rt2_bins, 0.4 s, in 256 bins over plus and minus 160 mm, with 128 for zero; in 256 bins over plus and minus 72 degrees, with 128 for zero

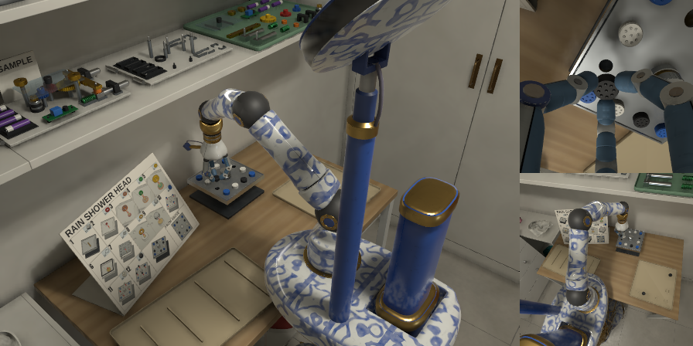R 588 -73 142, 0 0 -100, 5 -100 0, 19, tips 0 -17 147, 15 9 146, -16 9 146. Base. Camera -408 829 1118, 53 -61 -59, -76 -65 -2

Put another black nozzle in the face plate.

0 128 128 126 128 128 128 248 128 128 128 128 128 128 128 128 128 128 128 128
